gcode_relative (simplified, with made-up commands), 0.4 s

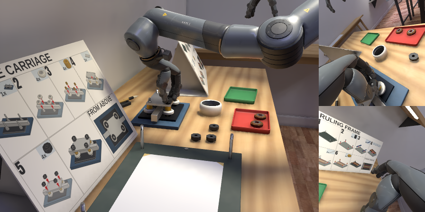R 528 -144 294, 0 0 -100, 100 0 0, 96, tips 17 -13 122, 29 106 123, 6 107 125, -18 107 121. L 531 418 82, 0 1 -100, -6 100 1, 18, tips 16 -31 122, 25 -64 124, 6 -67 124, -14 -42 57. Camera -95 1139 395, 64 -69 -34, -74 -68 0

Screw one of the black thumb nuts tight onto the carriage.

T1 G91 G1 X0.0 Y0.1 Z0.0
T2 G91 G1 X0.4 Y-0.8 Z1.1 A-0.1 B0.1 C1.1 S23.8
T2 M100 (thumb) -0.5 15.0 4.1
T2 M100 (index) 0.6 -8.7 2.1
T2 M100 (middle) 0.0 -8.8 2.1
